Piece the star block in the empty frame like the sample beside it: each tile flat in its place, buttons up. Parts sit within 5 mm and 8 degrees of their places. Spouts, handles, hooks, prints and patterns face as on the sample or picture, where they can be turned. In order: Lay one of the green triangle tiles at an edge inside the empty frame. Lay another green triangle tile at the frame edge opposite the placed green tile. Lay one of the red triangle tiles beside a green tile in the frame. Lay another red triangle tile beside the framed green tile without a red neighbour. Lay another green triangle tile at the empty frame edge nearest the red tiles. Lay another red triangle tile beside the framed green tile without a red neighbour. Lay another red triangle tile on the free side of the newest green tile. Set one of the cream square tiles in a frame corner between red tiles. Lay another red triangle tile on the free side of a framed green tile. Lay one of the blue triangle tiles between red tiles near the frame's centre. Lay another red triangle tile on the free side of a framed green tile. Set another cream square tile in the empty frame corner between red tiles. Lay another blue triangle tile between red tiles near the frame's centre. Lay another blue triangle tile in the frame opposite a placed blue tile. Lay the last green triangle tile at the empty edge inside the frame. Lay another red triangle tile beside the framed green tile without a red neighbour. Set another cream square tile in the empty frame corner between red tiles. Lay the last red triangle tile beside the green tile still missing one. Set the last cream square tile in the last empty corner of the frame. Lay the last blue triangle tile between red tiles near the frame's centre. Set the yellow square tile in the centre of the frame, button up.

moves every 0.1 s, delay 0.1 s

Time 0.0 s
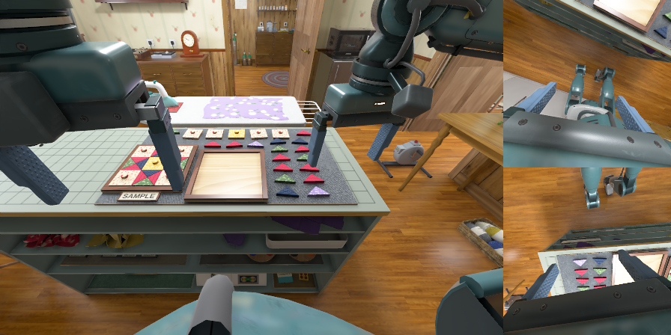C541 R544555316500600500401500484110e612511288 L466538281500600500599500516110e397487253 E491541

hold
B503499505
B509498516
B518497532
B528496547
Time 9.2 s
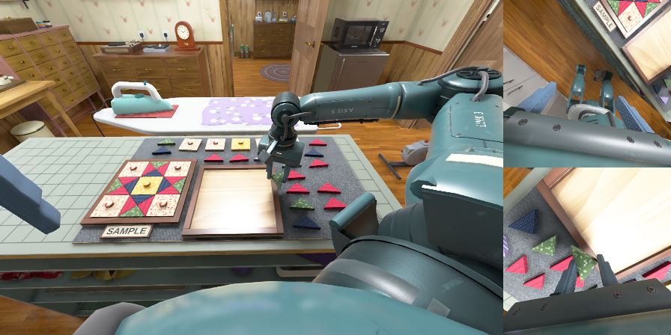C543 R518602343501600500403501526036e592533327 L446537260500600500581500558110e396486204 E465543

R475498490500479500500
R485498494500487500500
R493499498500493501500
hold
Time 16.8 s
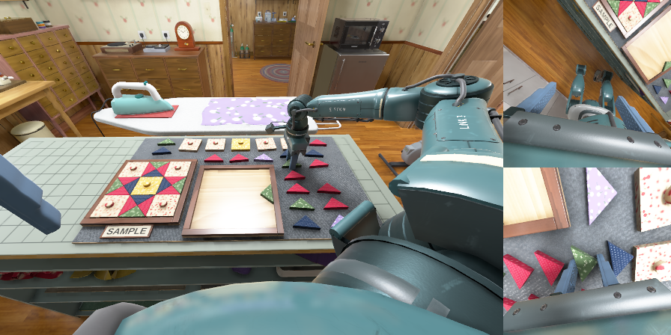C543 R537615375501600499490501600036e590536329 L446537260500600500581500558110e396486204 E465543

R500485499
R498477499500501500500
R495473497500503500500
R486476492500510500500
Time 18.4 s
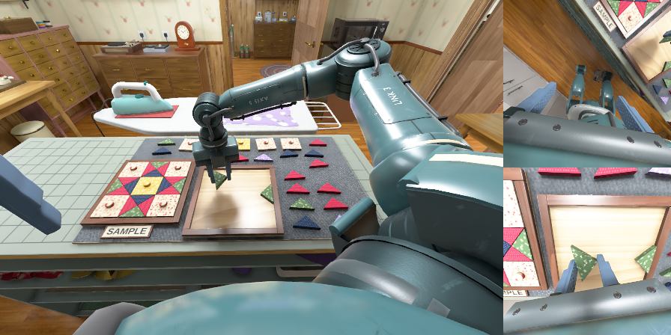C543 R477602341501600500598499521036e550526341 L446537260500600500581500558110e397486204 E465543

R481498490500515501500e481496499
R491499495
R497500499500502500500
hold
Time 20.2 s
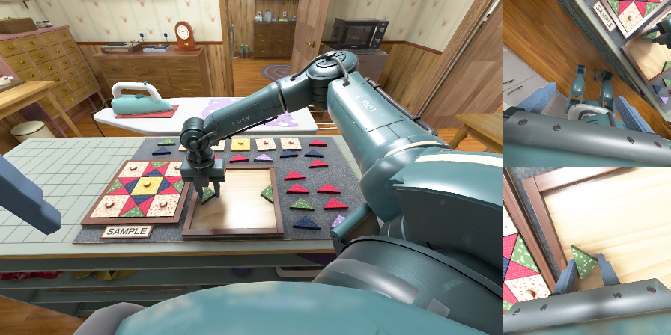C543 R470614337500600500600500503044e539530342 L446537260500600500581500558110e396486204 E465543

hold
R500500500
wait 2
R500497500500500508500
R499494501500500514500
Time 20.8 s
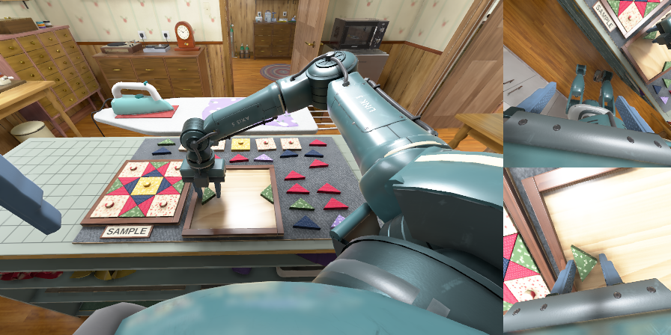C543 R470614337499600500600501503044e539530342 L446537260500600500581500558110e396486204 E465543

R498495501500501511500
R494498500
R492500499
R492500499
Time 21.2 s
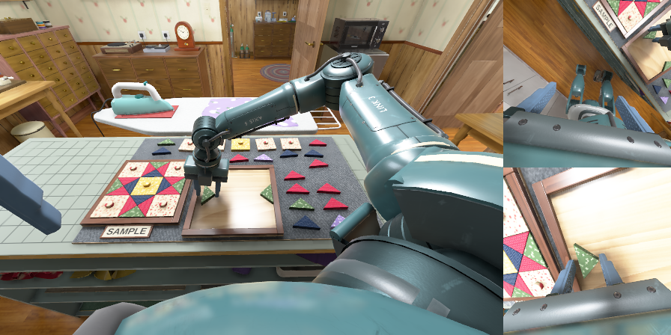C543 R468612337486599500599514502044e546531342 L446537260500600500581500558110e396486204 E465543

R494500500
R495500500
R496500500
R497500500
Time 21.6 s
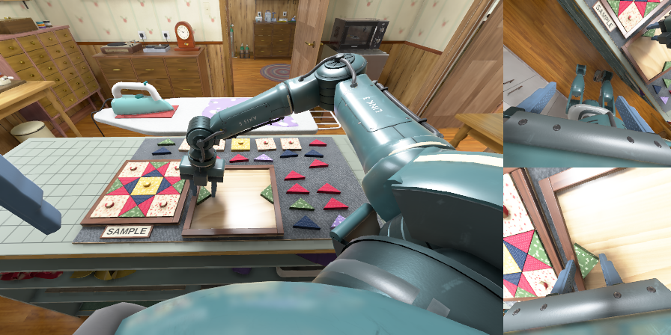C543 R465612337486599500599514502044e543531342 L446537260500600500581500558110e396486204 E465543

hold
hold
hold
R501496500
R502491500500499500500
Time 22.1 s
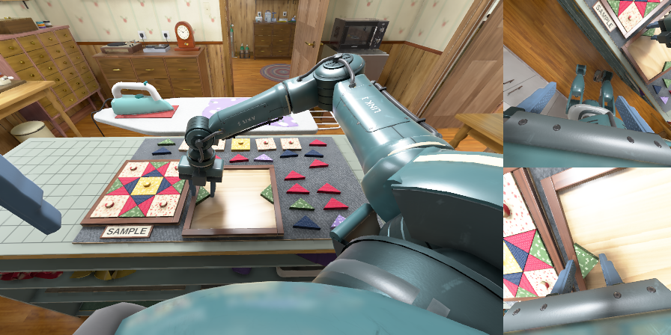C543 R465612337486599500599514502044e543531342 L446537260500600500581500558110e396486204 E465543

R502486502500497500500
R501484506500494500505
R499485515502486499500
R498488523503477498500
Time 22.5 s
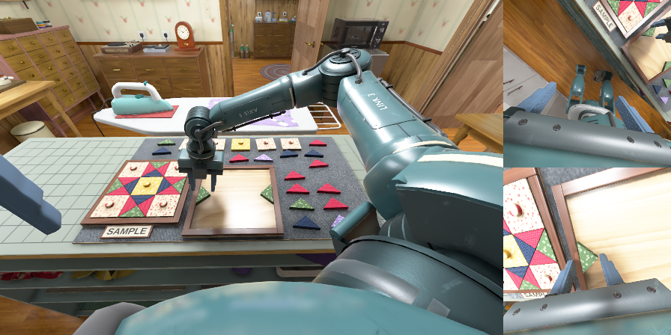C543 R466606339486599499599514509049e544529342 L446537260500600500581500558110e396486204 E465543

R499494532504468497500e492500500
R501499538504462496500e491503500
R502500542504459496500e489505500
R502500542504458496500
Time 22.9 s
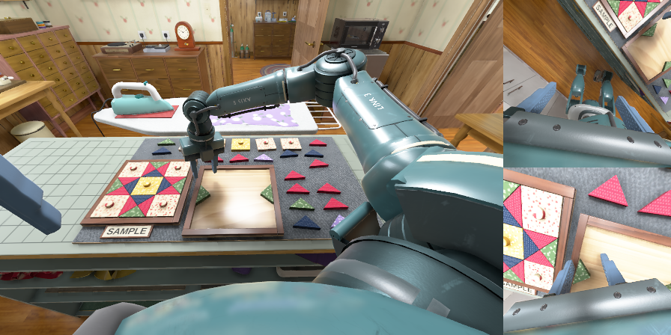C543 R465604353491600499584508554049e542529342 L446537260500600500581500558110e396486204 E465543

R501499542503457496500
R502500542503457496500
R502503540502459497500
R501506536501463497500
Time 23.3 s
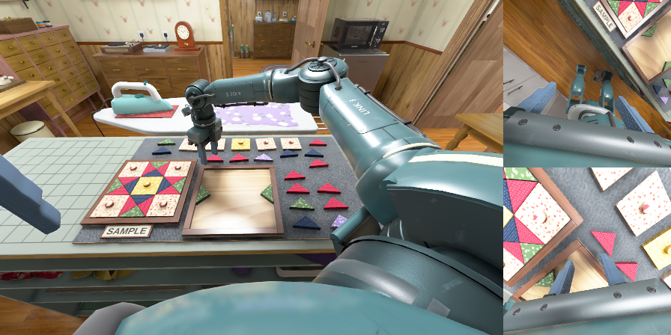C543 R466604371498600499537502593049e535533342 L446537260500600500581500558110e396486204 E465543

R501508528501471498500
R500510519501480499500
R501509510501490499500
R500507504501496500500
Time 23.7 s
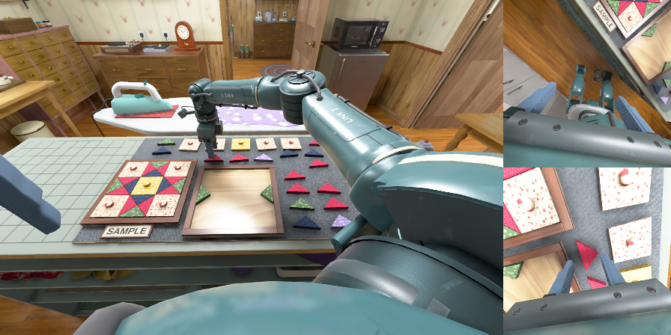C543 R466608382501600499500501600049e527538340 L446537260500600500581500558110e396486204 E465543

hold
hold
hold
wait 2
R500504501
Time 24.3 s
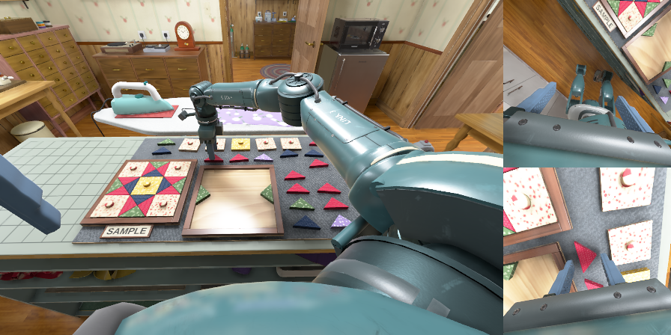C543 R466609382501600500499500600049e526539340 L446537260500600500581500558110e396486204 E465543

R500508501
R500512501
R500514501500501499500
R500512500
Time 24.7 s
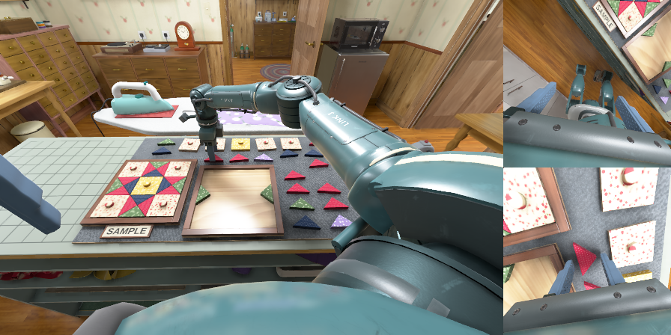C543 R466612383501600500499500600049e525540340 L446537260500600500581500558110e396486204 E465543

R500508500
hold
hold
R500500500500500500484
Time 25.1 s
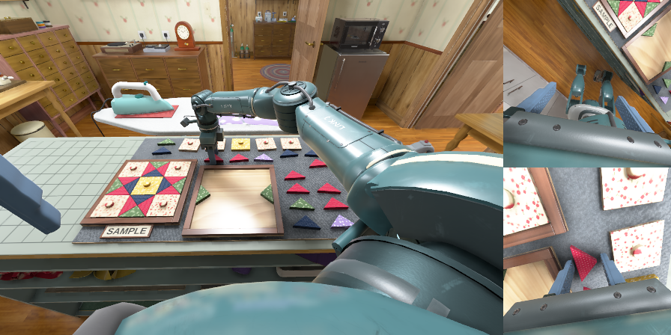C543 R466615383502600500499501600049e524542340 L446537260500600500581500558110e396486204 E465543

hold
hold
hold
hold
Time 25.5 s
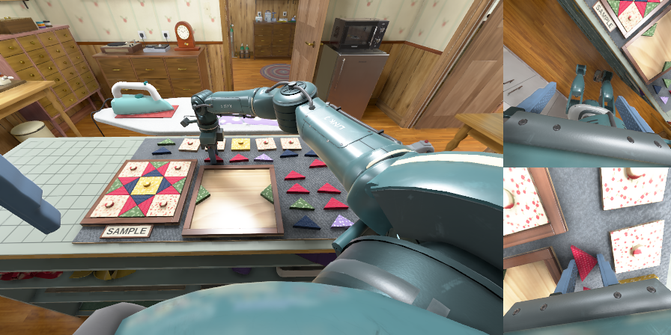C543 R466615383502600500499500600037e524542340 L446537260500600500581500558110e396486204 E465543

R500500500500500500496
hold
hold
R500493500
R500486499
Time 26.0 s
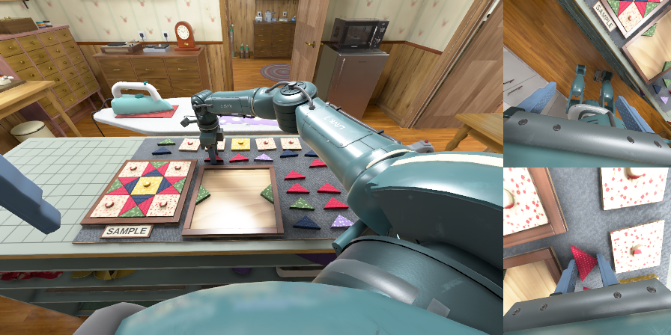C543 R466615383502600500499500600036e524542340 L446537260500600500581500558110e396486204 E465543

R500477498
R500473494
R501476483
R502482470
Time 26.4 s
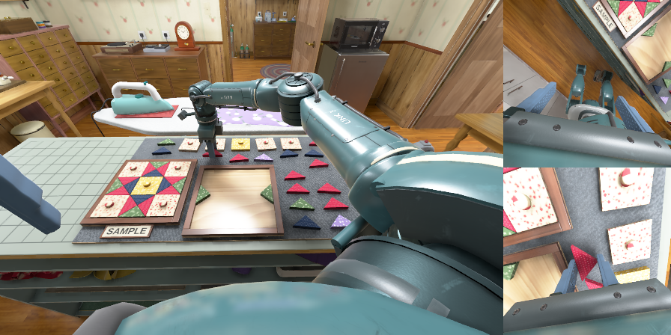C543 R466607382501600500499500600036e526538340 L446537260500600500581500558110e396486204 E465543

R504490453500499500500e529481503
R505497440
R505500432
R505501431
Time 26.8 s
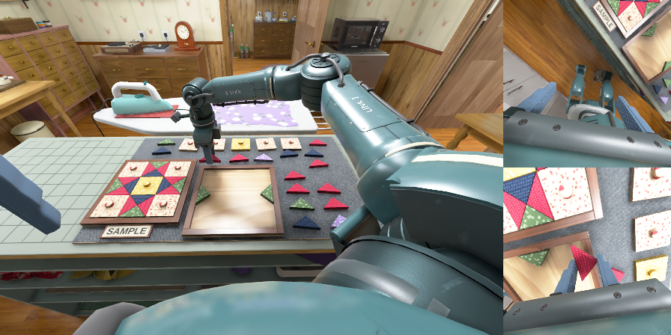C543 R468602363501600501499499600036e537530342 L446537260500600500581500558110e396486204 E465543

R505504433
R504508439
R503511452499499499500
R502513468
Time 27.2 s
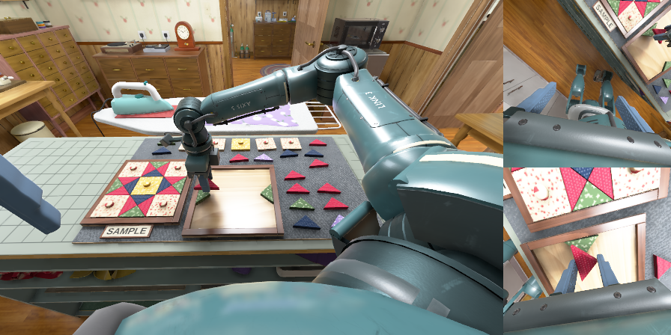C543 R470603336501600500499500600036e542528342 L446537260500600500581500558110e396486204 E465543

R501512483
R500509494
R500505499
hold
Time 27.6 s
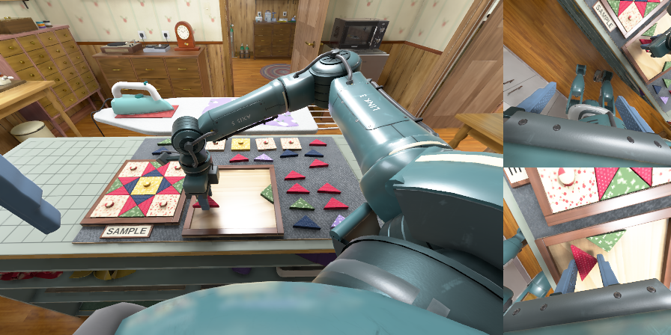C543 R471608327502600500498500600036e540530342 L446537260500600500581500558110e396486204 E465543

hold
hold
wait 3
R500504499500499501500
R501508499
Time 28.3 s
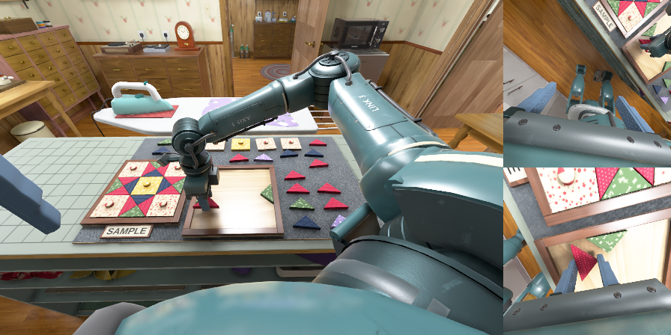C543 R471608327502600500498500600036e540530342 L446537260500600500581500558110e396486204 E465543

R501511499500499500500
R500511500e497502500
R500509500
R500505500500500500510
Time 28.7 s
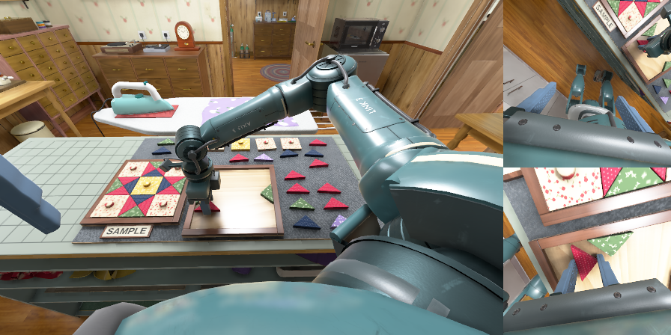C543 R471613326501600499496501600036e539532342 L446537260500600500581500558110e396486204 E465543

R500502500500500500508
hold
hold
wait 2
R500498500507501500500
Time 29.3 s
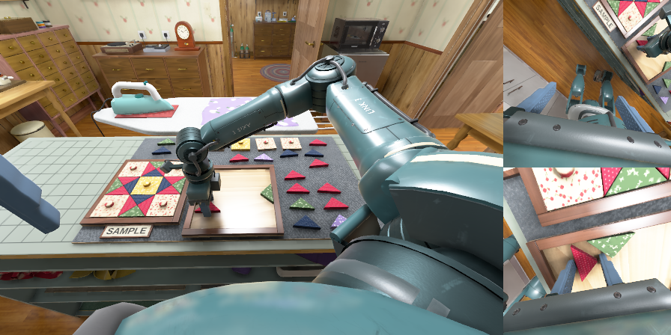C543 R471613326501600500496501600044e539532342 L446537260500600500581500558110e396486204 E465543

R500495500515501501500
R500495501516501501500
R500496504513501501500
R500498507507500500500
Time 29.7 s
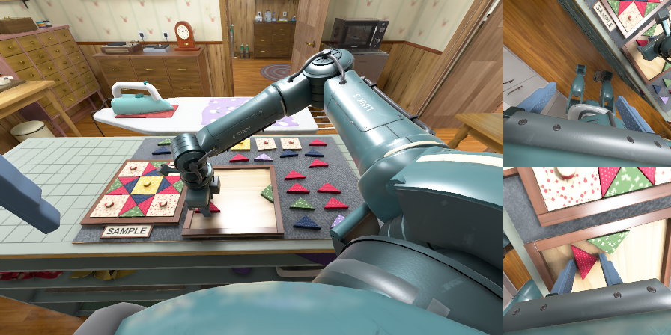C543 R471612327500598518498482598044e536528342 L446537260500600500581500558110e396486204 E465543

R500499509
R500500510
R500500509500500500500
R500500508
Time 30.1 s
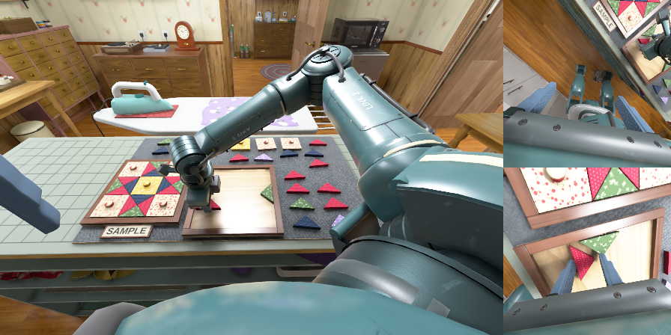C543 R471611330500598522498478598044e536528341 L446537260500600500581500558110e396486204 E465543

R500500508
R499500506
R499500504
hold
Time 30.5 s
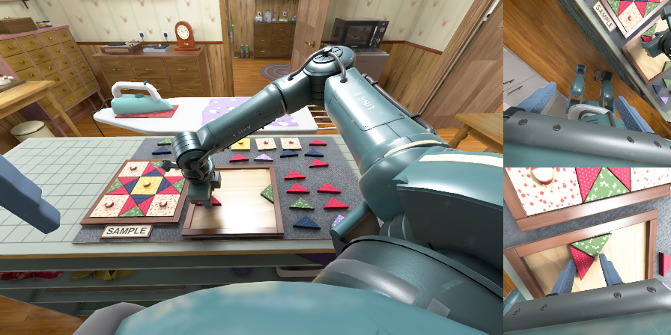C543 R471611333500598522498478598044e537528342 L446537260500600500581500558110e396486204 E465543

hold
hold
R500496498
R501492497
R504487499
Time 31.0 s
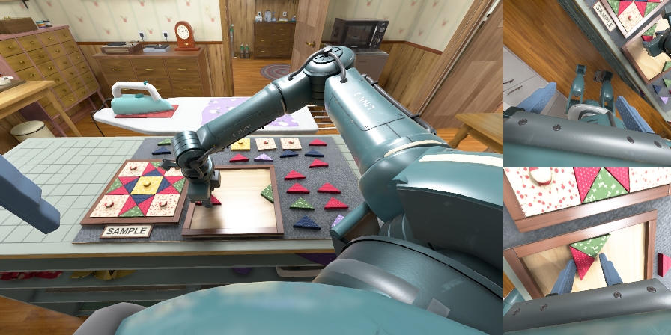C543 R471611333500598522498478598044e537528341 L446537260500600500581500558110e396486204 E465543

R509485502499500500504
R521486505498501500500
R534490508497501500500e539493499
R548495511496501500500e554497496
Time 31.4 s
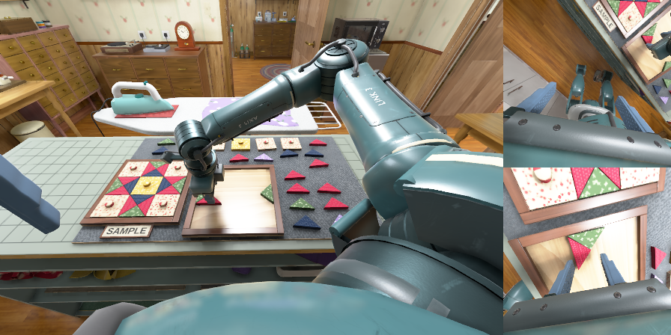C543 R475605334500598520498480598048e543525342 L446537260500600500581500558110e397486204 E465543

R558499511494501500500e565503491
R563500510494501500500
R563500511494502500500
R563501511494502499500
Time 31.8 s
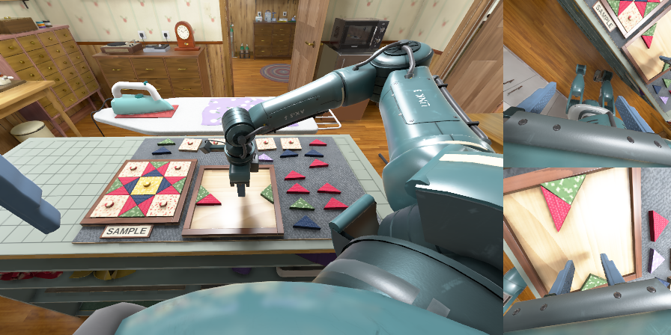C543 R498604338499599513500487599048e569526338 L446537260500600500581500558110e396486204 E465543

R563501511494501499500
R560503510494501499500
R554505508494502499500
R542508507496501499500
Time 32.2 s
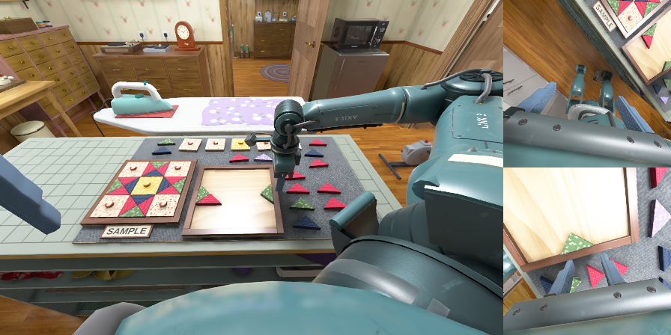C543 R524604343500600504501496600048e596535324 L446537260500600500581500558110e396486204 E465543

R529509505498501500500
R515509503
R505506502499500499500
R501504501
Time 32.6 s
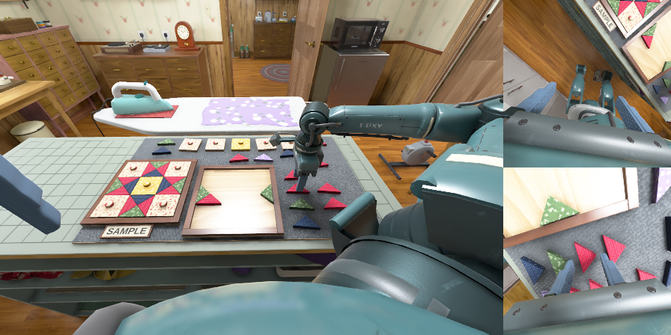C543 R537608345500600500503500600048e605539315 L446537260500600500581500558110e396486204 E465543

hold
hold
hold
hold
R500503500
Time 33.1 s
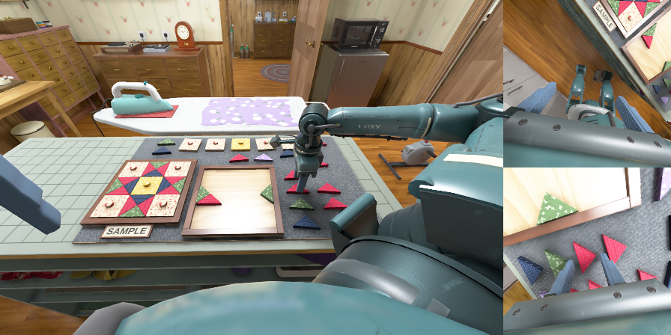C543 R538609345501600499503501600048e604539316 L446537260500600500581500558110e396486204 E465543

R500508499
R500512499500501500500
R501514500
R501512500
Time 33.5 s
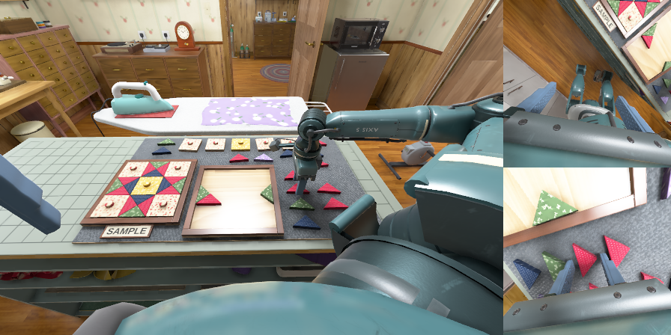C543 R538612345501600499503501600048e604539316 L446537260500600500581500558110e396486204 E465543

R500508500
hold
R500501500
R500500500500500500485
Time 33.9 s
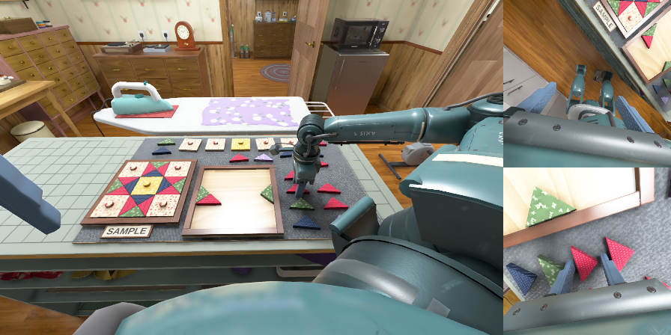C543 R538615345501600499504501600048e603539317 L446537260500600500581500558110e396486204 E465543

hold
hold
hold
hold
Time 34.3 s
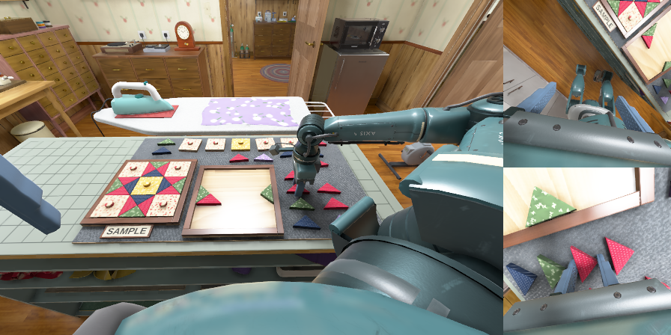C543 R538615345501600499504501600037e603539317 L446537260500600500581500558110e396486204 E465543

hold
R500493500500500500496
R500486500
R499478499
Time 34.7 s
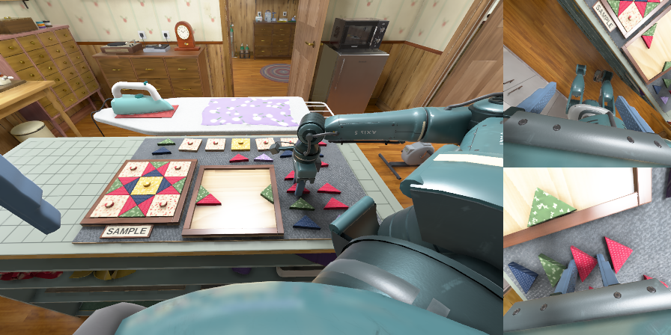C543 R538612345501600499504501600036e604539316 L446537260500600500581500558110e396486204 E465543

R496474497
R488476492500499500500
R478482486
R465490480500498500500
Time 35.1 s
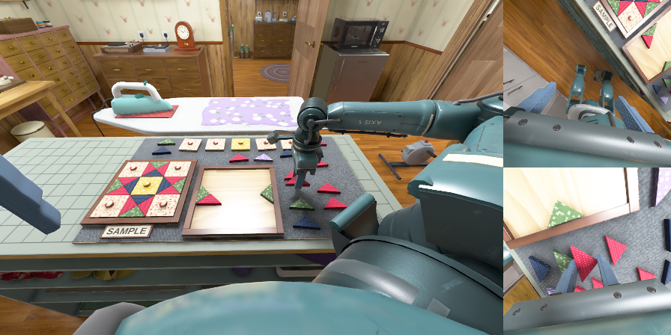C543 R533603342501600500503500600036e602538318 L446537260500600500581500558110e396486204 E465543

R457497474500498500500
R454503472500497500500e463484531
R457507474
R466510480500498501500
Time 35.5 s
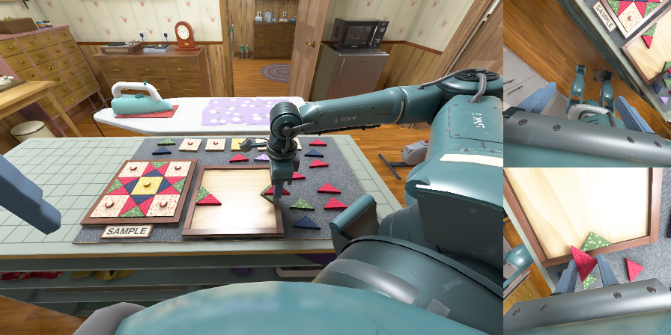C543 R517603332501600500499500600036e592534327 L446537260500600500581500558110e396486204 E465543

R477512485
R488511493
R496508498
R500505500
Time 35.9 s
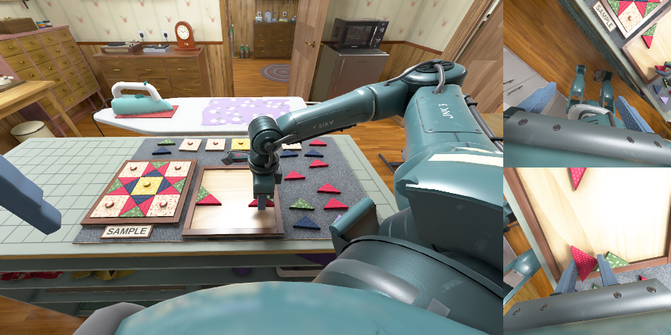C543 R508607327500600500498500600036e580532334 L446537260500600500581500558110e396486204 E465543

hold
hold
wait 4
R499503500
R498508501500499500500
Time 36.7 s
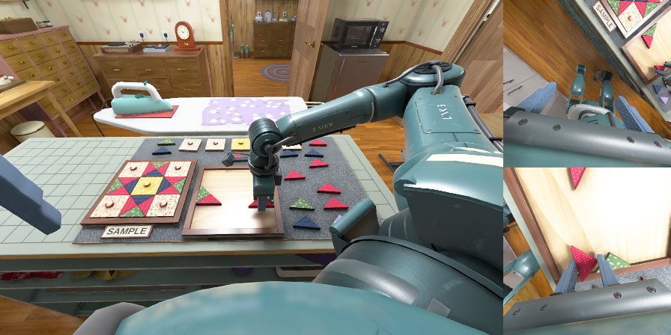C543 R508609327500600500498500600036e580533335 L446537260500600500581500558110e396486204 E465543

R499511501
R500511500
R500508500
R500505500500500500510
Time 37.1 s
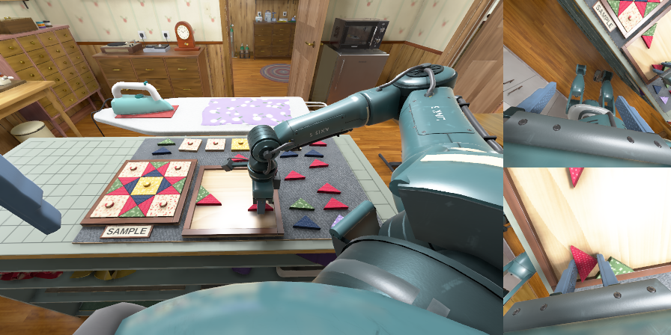C543 R508612327500600500497500600036e579534335 L446537260500600500581500558110e396486204 E465543

R500503500500500500508
hold
hold
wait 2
R500497500507500500500
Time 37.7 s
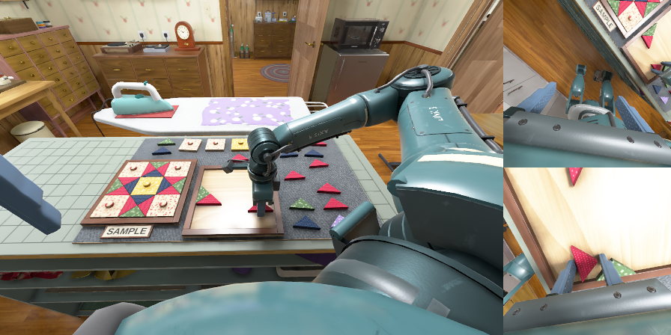C543 R508614327500600500497500600044e578534335 L446537260500600500581500558110e396486204 E465543

R500495500514500500500
R500495501516500500500e493493503
R500496504513501500500e494494503
R500498507508501500500
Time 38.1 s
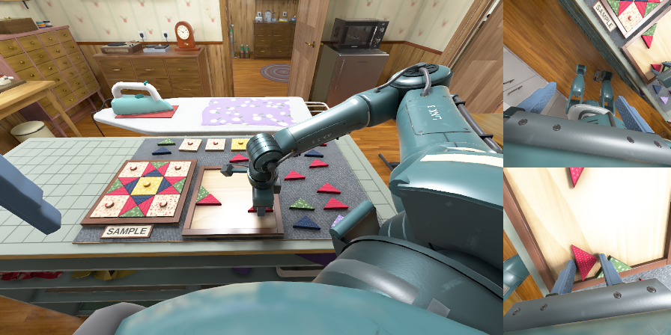C543 R508612327500599515497485599044e577533336 L446537260500600500581500558110e396486204 E465543

R501500509
R501500509
R501499509
R500500509
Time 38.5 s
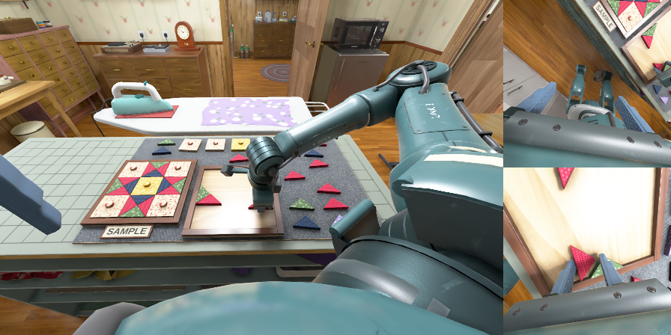C543 R508612331500598522498478598044e577533336 L446537260500600500581500558110e396486204 E465543

R500500508
R500500506
R500500504
R500500502
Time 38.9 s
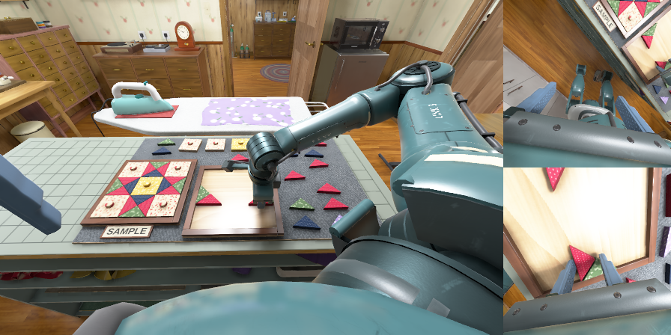C543 R508612334500598522498478598044e577533336 L446537260500600500581500558110e396486204 E465543

hold
hold
R500496498
R501492497
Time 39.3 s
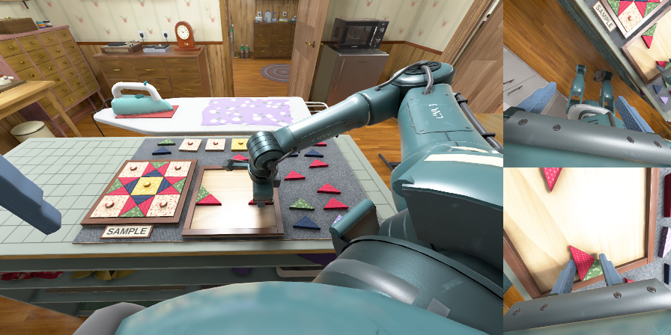C543 R508611334500598522498478598044e577533336 L446537260500600500581500558110e396486204 E465543

R504487498499500500500
R510485499498500500505
R524487498495502500500
R538490497492504501500
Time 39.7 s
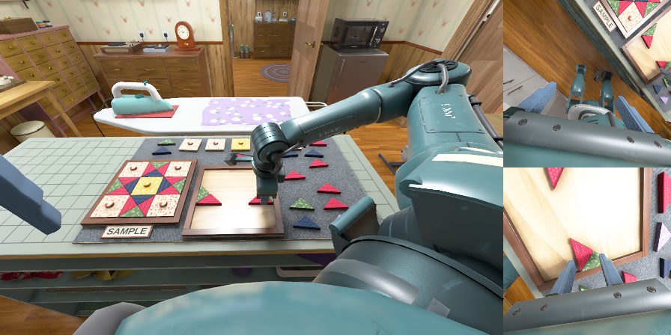C543 R513605333500598518499482598049e585532332 L446537260500600500581500558110e396486204 E465543

R550497495489505501500
R554504493488505500500
R546508493490504500500
R532510495493503500500
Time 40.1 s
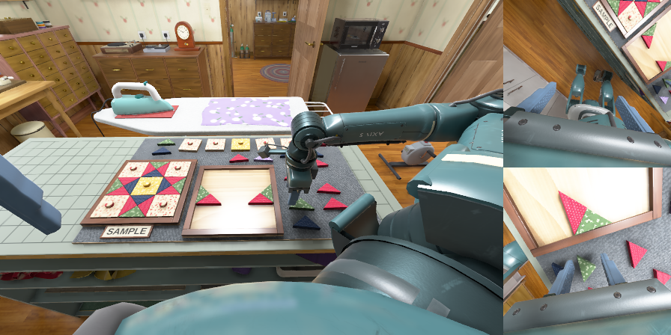C543 R533606331500600503506497600049e606540314 L446537260500600500581500558110e396486204 E465543

R517509498496501499500
R507507500
hold
hold
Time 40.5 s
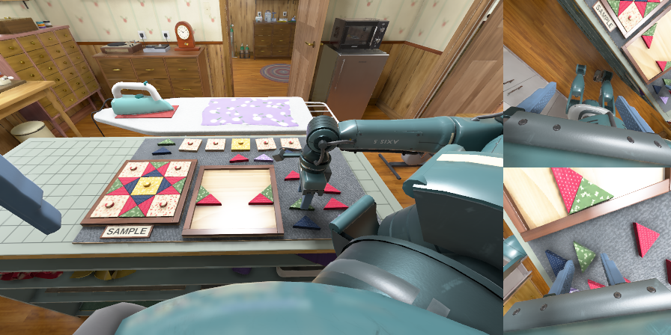C543 R538609330501600499507501600049e609542310 L446537260500600500581500558110e396486204 E465543

hold
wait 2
R500504500500501500500
R500508500
R500512500
